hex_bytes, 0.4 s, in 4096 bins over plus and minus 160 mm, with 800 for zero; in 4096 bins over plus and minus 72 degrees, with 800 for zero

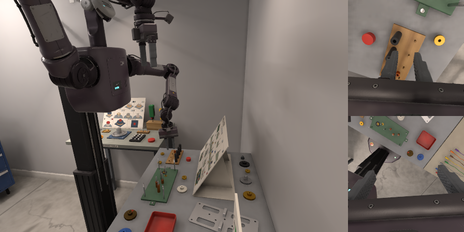R -92 16 696, 0 100 1, 40 1 -92, 110. L -47 520 1033, 9 100 1, -100 9 -3, 27. Base. Camera 622, -2 30 95, 100 5 0

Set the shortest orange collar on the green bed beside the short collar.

8057EE7FD8008008000003B772891B83F8077FDC11800800800
